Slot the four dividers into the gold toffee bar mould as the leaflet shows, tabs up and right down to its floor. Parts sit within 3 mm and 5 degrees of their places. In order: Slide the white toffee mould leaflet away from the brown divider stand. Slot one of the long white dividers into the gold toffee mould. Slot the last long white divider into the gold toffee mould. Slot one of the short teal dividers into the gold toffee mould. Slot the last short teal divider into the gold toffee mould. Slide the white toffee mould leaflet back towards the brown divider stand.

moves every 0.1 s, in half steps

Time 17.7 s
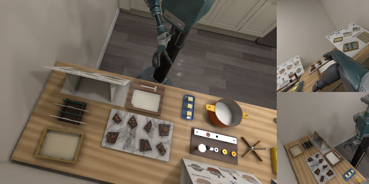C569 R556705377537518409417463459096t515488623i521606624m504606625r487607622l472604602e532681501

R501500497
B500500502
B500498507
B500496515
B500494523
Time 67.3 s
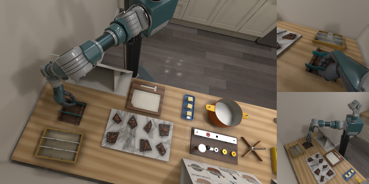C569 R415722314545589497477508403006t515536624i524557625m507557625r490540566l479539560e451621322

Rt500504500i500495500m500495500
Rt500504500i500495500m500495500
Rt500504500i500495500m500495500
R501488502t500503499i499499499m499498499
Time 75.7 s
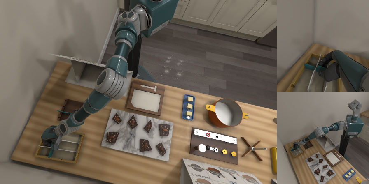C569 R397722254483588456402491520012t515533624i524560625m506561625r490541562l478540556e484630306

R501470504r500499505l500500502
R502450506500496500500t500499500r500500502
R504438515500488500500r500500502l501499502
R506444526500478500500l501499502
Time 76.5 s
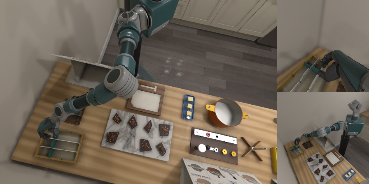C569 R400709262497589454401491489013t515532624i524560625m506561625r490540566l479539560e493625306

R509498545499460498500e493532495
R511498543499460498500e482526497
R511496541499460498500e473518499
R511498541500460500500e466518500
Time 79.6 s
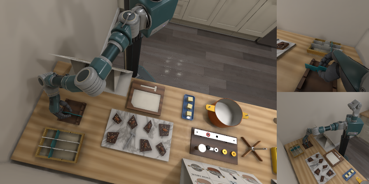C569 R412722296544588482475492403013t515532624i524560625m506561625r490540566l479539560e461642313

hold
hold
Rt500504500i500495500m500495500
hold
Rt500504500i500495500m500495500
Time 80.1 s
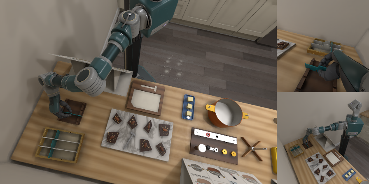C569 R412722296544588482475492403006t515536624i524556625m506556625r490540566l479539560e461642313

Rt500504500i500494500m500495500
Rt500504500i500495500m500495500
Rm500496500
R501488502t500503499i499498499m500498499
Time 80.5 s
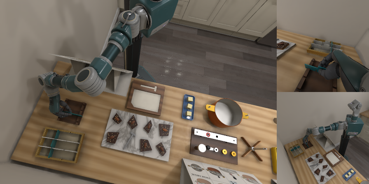C569 R412722296544588482475492403000t515537625i524552626m507553626r490540566l479539560e461642313

R501468502t501510496i498495498m499496497r500500498l500500498
R501448502t502516494i498493497m499493496r500500497
R503434503t502517494i498492497m499493496l501500497
R503432497500506500500i498491497m499492496r500500497l501501497
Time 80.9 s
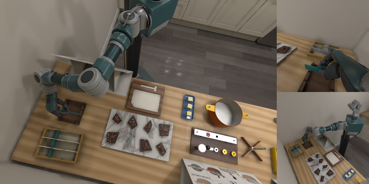C569 R412711296544588482475492403000t515539624i524552626m506552625r491540563l479539557e465641311

R502434487500516500500r500500497
R503448476500526500500m500492496l500500498
R504468468500534500500r499500497l500500498
R506486464500538500500
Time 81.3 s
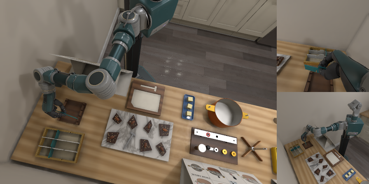C569 R412702290539588473457492410000t515539624i524551626m507552625r490540560l479540554e474637308

R505494462500540500500t502516494r500501497l500501498
R506498464500540500500
R506498464498540501500
R506500464498540501500r500501498l500501498
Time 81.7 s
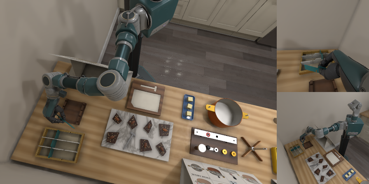C569 R412702282530588463433491426000t515539624i524551626m507552625r491541558l479541552e485633306

R506500464500540500500
R505500462500540500500e551482499
R505498462500540500500r499501499
R504498465500538500500
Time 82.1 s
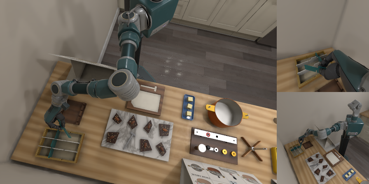C569 R413702273519588456415492448000t515539624i524551626m507552625r490542556l478541551e496630305

R506498464500538500500
R506500464501540502500
R506498461501540502500
R506498461500540500500
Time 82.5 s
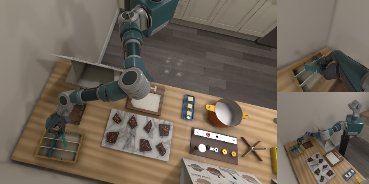C569 R413702265506588452404491473000t515539624i524551626m507552625r490542556l478541551e506627306

R505500462500540500500
R505500462500540500500
R506498461501538502500
R506504461501538502500
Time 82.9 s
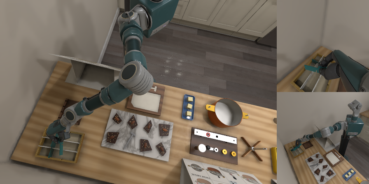C569 R414702256492588452400491500000t515539624i524551626m507552625r490542556l478541551e506619308

R505514462501538502500
R504528471500532500500
R503540485500520500500
R500538497
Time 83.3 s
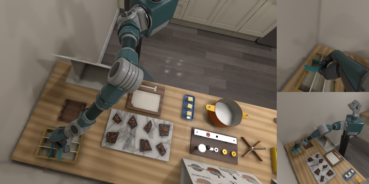C569 R414709250483587455402491519000t515539624i524551626m507552625r490542556l478541551e497616309

R500520503500502500500
hold
hold
hold
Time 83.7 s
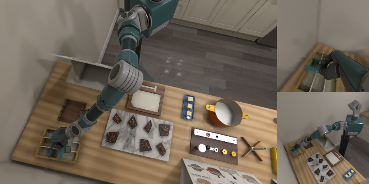C569 R413710250483587455402491519000t515539624i524551626m507552625r490542556l478541551e497618308

hold
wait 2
R501498504500502500500
R500502503502506499500
R500506503503512497500
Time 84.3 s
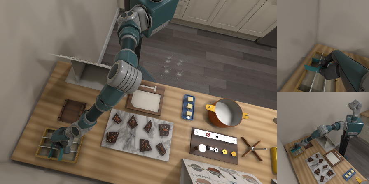C569 R413711250482588456403491522000t515539624i524551626m507552625r490542556l478541551e496618308

R500508503
R501506502
R501508504
R503508503t503516493r500501500
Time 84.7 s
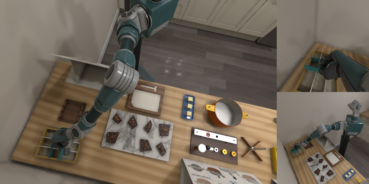C569 R413713250481588457403492525000t515539624i524551626m507552625r490542556l478541551e493618308

R500510503
R500510503
R500510503502500499500
R501506502500500500500
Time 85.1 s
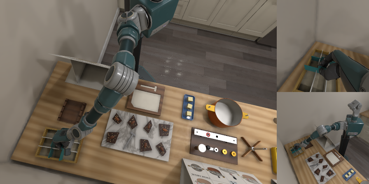C569 R413715250482589458403492525000t515539623i524551626m507552625r490543556l478541551e493620307

R500506503
R501506504496500501500
R501506504494500500500
R501506504493500501500
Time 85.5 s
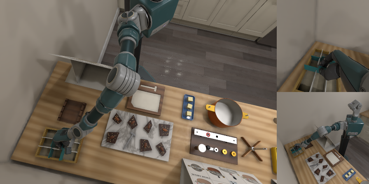C569 R413716250482587455403492525000t515539623i524551626m507552625r490543556l478541551e495622307

R501506504
R501508504496500501500
R501510504
R501514502
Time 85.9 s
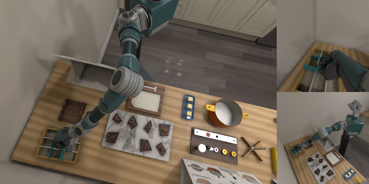C569 R413718251481586453404492525000t515539623i524551626m507552625r490543556l478541551e498625306

R501516502
R501516502
R500496500t503515495
hold
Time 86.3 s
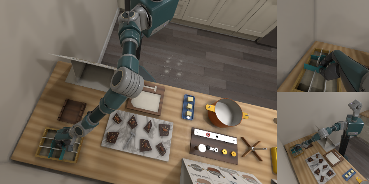C569 R413718251481586453404492525000t515540623i524552626m507553625r490543556l478541551e498627306

hold
hold
R503496503
hold
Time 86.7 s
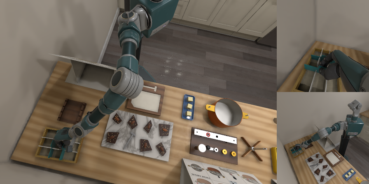C569 R413718251481586453403492525000t515540624i524552626m507553625r490543556l478541551e498626306

R503494503
R503484503
R503472503
R500464503
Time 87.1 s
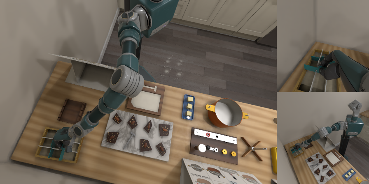C569 R414715250481586453403492525000t515539624i524552626m507553625r490543556l478541551e498623306

R500462503
R500466503
R501474504
R500484506
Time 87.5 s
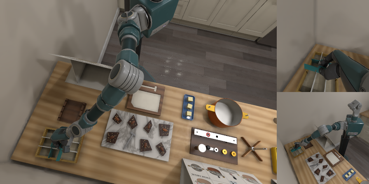C569 R414709251481586453403492525000t515539624i524552626m507553625r490543556l478541551e497617308

hold
R500498503
hold
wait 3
R500500503503500500500
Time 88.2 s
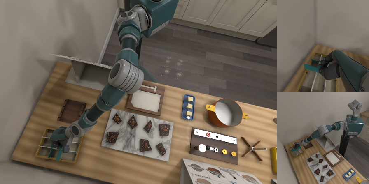C569 R413709251481586453404492525000t515539624i524552626m507553625r490543556l478541551e497617308

R500502500508500501500
R502506499515500503500
R503508497518500503500
R503508497517500501500
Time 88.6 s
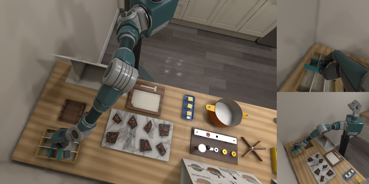C569 R413711250480590462404488524000t515539624i524552626m507553625r490543556l478541551e492616309

R503508500
R501510504
R501510504
R500510503t502514495i497491496
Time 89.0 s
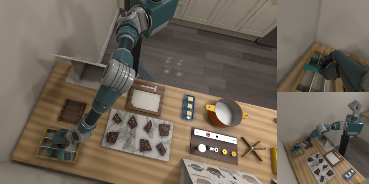C569 R414713250480591465404488524000t515539624i524552626m507553625r490543556l478541551e490617308

R500510503502500499500
R500510503
R500508503
R501508504
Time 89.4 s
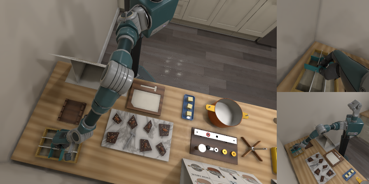C569 R413715250480592466404488524000t515539624i524552626m507553625r490543556l478541551e489619308

R501508504498500501500
R500506503496500501500
R501504504494500502500
R502504506493500501500
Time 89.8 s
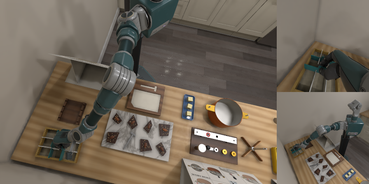C569 R413717250479591463404488524000t515539624i524552626m507553625r490543556l478541551e491621307

R502504506
R500506506497500500500
R500510506497500500500
R501512504
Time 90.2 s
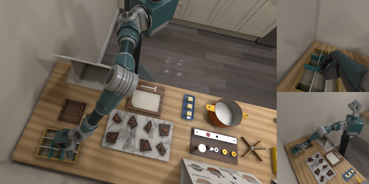C569 R413719250479590461404488524000t515539624i524552626m507553625r490543556l478541551e493623307

R501510504
R501510504
R501510504
R501510504
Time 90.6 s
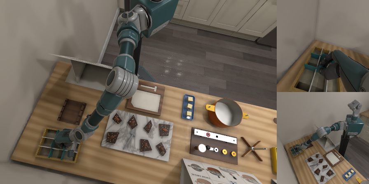C569 R413721250479590461404488525000t515539624i524552626m507553625r490543556l478541551e493626306

R500508503
hold
R501500504
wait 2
Rt501508497i499495498m499494497
Rt500501500i500499500m500499500
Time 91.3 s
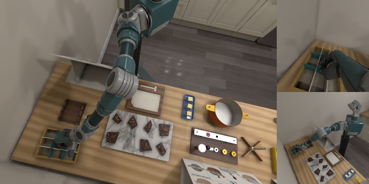C569 R413722250479590461404488524000t515538624i524553626m507554626r490543556l478541551e493627306

Rt500499500i500501500m500501500
Rt500498500i499501500m500502500
Rt500498500i499502500
Rt500498500i500502500m500502500
Rt500493500i500509499m500508499r500499502l500499501
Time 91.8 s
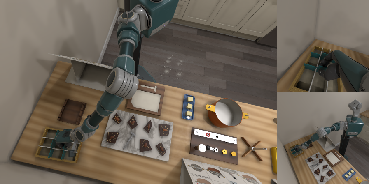C569 R414722250479590461404488524004t515536624i524555626m507556626r490543556l478541551e493627306

Rt500495500r500499504l500499503
Ri500506500r500497505l501497504
Ri500502500r500499506l501499506
R500492503r500500504l500500504
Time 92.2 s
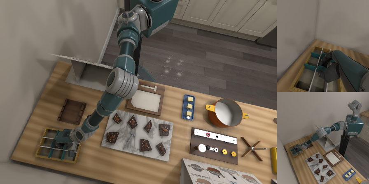C569 R414722250479590461404488524016t515532624i524562625m507563625r490540562l479539556e493627306

R500474503m499500501r500501503l500500502
R501454504r500500502l500500502
R503438503e489452512
R504430507e489444515
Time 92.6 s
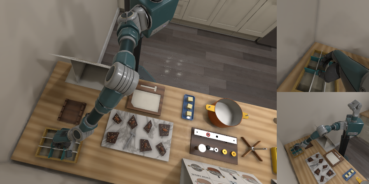C569 R414713250479590461404488524016t515531624i524562625m506563626r490541565l478539559e493620307

R504424515r500499501e496438520
R509420529l501500501e509434523
R515418548e522430529
R519414563498500501500e531424537
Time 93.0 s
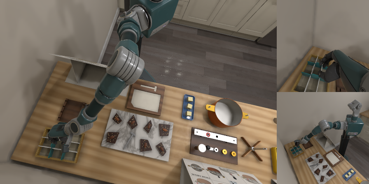C569 R416697257479590461404488525016t515531624i524562625m506563626r490540566l479539560e497605312

R520414570
R521416571
R521418571
R521418571
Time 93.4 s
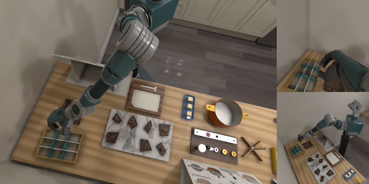C569 R420680271479589460404488525016t515531624i524562625m506563626r490540566l479539560e505589323

R521418568
R519424563
R514440551
R510462536
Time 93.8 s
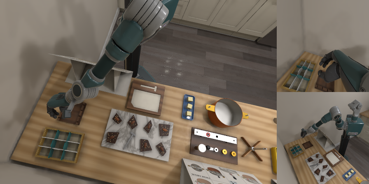C569 R424666282479589460404488525016t515531624i524562625m506563626r490540566l479539560e509576336

R504482517
hold
hold
hold
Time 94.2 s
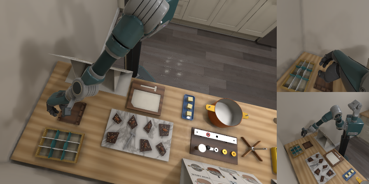C569 R424665283479590461404488525016t515531624i524562625m506563626r490540566l479539560e510574339

R500498506500498500500
R498496504501494502500
R494492502504486505500
R488488502509476508500
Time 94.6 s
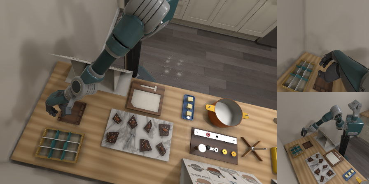C569 R424664283480590461403487520016t515531624i524562625m506563626r490540566l479539560e510574339

R484484503513466510500
R484482509519456510500
R487484516525448511500
R492486525532440510500e500502497
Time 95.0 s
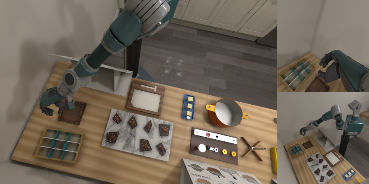C569 R421661285485594470404479483016t515531624i524562625m506563626r490540566l479539560e510574339

R501490538536434509500e506504495
R511498556542432503500e506504495
R520502573545432501500e505504496
R526504593550434494500e505502496
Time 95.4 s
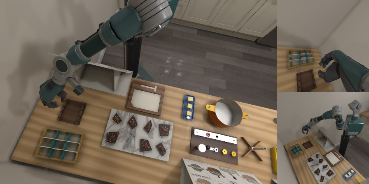C569 R423661295491599491420488441016t515531624i524562625m506563626r490540566l479539560e512574339

R534504608549438487500e505504496
R543502618548444483500e505504496
R547498620546450477500e505504496
R550490618542456475500e503504497
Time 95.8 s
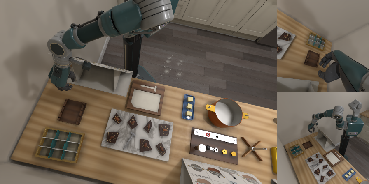C569 R433661322501596527454525415016t515531624i524562625m506563626r490540566l479539560e515574340

R548486609535464473500e502504496
R545484596530472474500e500504494
R538484578525480476500e498504494
R531486558517486483500e498504494
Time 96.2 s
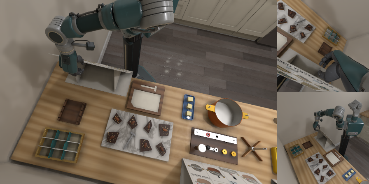C569 R442658340509588546476547415016t515531624i524562625m506563626r490540566l479539560e516575340

R520490536509492489500
R509494516506498495500
hold
hold
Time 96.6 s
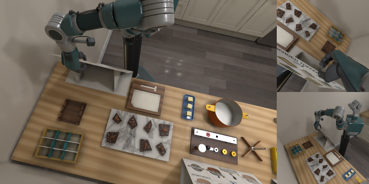C569 R444657343511586550480551416016t515531624i524562625m506563626r490540566l479539560e516575339

hold
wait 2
R499512511t500496500i500504500m500503499
R500524518497498500500
R499532524
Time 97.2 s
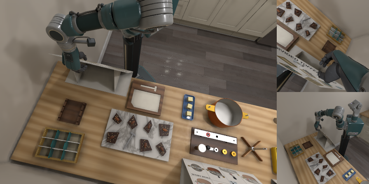C569 R444659345512586549480551416021t515529624i524565625m506565625r490540566l479539560e515575339

R501532523
R502532521
R504530520
R504528520
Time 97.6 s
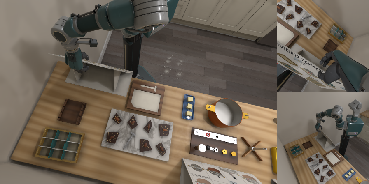C569 R444666348511587549481550416023t515528624i524566625m506566625r490540566l479539560e512574339

R504524517
R502514512
hold
hold
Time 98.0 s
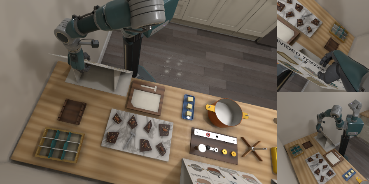C569 R445669351511587549481550416023t515528624i524566625m506566625r490540566l479539560e510574339

R503498503
Rt500501500i500498500m500498500
Rt500504500i500496500m500496500
Ri500496500
